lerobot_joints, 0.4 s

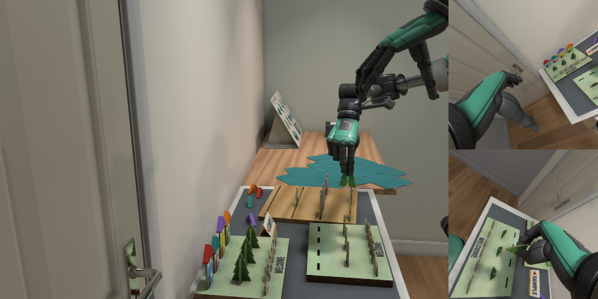R joints 72 33 -77 109 77 -60 -3, 400 51 249, 0 -1 -100, 26 97 0, 0, tips 15 39 124, 24 54 125, 7 54 125, -10 43 56, -22 42 51. L joints -4 79 51 116 86 -102 18, 348 431 506, 0 0 -100, -100 -1 0, 96, tips 15 12 123, 21 -106 124, 4 -106 125, -13 -107 122, -28 -104 102. Torso joints 387. Base. Camera 485 1252 621, 20 -95 -25, -98 -20 -4
{"right_j1.pos": 71.9, "right_j2.pos": 33.2, "right_j3.pos": -77.3, "right_j4.pos": 108.6, "right_j5.pos": 76.7, "right_j6.pos": -60.1, "right_j7.pos": -2.6, "right_grip.pos": 0, "right_thumb_x.pos": 15.2, "right_thumb_y.pos": 39.3, "right_thumb_z.pos": 123.8, "right_index_x.pos": 23.9, "right_index_y.pos": 53.6, "right_index_z.pos": 125.3, "right_middle_x.pos": 6.9, "right_middle_y.pos": 54.2, "right_middle_z.pos": 125.2, "right_ring_x.pos": -10.3, "right_ring_y.pos": 42.7, "right_ring_z.pos": 55.8, "right_little_x.pos": -21.7, "right_little_y.pos": 41.6, "right_little_z.pos": 50.6, "left_j1.pos": -3.6, "left_j2.pos": 79.3, "left_j3.pos": 51.3, "left_j4.pos": 115.6, "left_j5.pos": 86.3, "left_j6.pos": -101.8, "left_j7.pos": 17.7, "left_grip.pos": 100, "left_thumb_x.pos": 15.0, "left_thumb_y.pos": 12.0, "left_thumb_z.pos": 123.1, "left_index_x.pos": 21.1, "left_index_y.pos": -105.7, "left_index_z.pos": 124.2, "left_middle_x.pos": 4.0, "left_middle_y.pos": -106.2, "left_middle_z.pos": 125.3, "left_ring_x.pos": -12.5, "left_ring_y.pos": -106.9, "left_ring_z.pos": 121.5, "left_little_x.pos": -28.2, "left_little_y.pos": -104.4, "left_little_z.pos": 102.2, "t1.pos": 387.0, "forward.pos": 0.0, "left.pos": 0.0, "turn_left.pos": 0.0}

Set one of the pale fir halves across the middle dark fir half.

{"right_j1.pos": 66.4, "right_j2.pos": 26.6, "right_j3.pos": -82.0, "right_j4.pos": 96.8, "right_j5.pos": 80.7, "right_j6.pos": -53.8, "right_j7.pos": -22.2, "right_grip.pos": 0, "right_thumb_x.pos": 16.1, "right_thumb_y.pos": 50.1, "right_thumb_z.pos": 119.9, "right_index_x.pos": 22.6, "right_index_y.pos": 47.9, "right_index_z.pos": 122.9, "right_middle_x.pos": 6.0, "right_middle_y.pos": 49.1, "right_middle_z.pos": 122.9, "right_ring_x.pos": -10.0, "right_ring_y.pos": 42.1, "right_ring_z.pos": 56.0, "right_little_x.pos": -21.0, "right_little_y.pos": 40.7, "right_little_z.pos": 51.1, "left_j1.pos": -3.5, "left_j2.pos": 79.4, "left_j3.pos": 51.4, "left_j4.pos": 115.6, "left_j5.pos": 86.4, "left_j6.pos": -101.8, "left_j7.pos": 17.7, "left_grip.pos": 100, "left_thumb_x.pos": 15.0, "left_thumb_y.pos": 12.0, "left_thumb_z.pos": 123.1, "left_index_x.pos": 21.1, "left_index_y.pos": -105.7, "left_index_z.pos": 124.2, "left_middle_x.pos": 4.0, "left_middle_y.pos": -106.2, "left_middle_z.pos": 125.3, "left_ring_x.pos": -12.5, "left_ring_y.pos": -106.9, "left_ring_z.pos": 121.5, "left_little_x.pos": -28.2, "left_little_y.pos": -104.4, "left_little_z.pos": 102.2, "t1.pos": 386.2, "forward.pos": 0.0, "left.pos": 0.1, "turn_left.pos": 0.0}
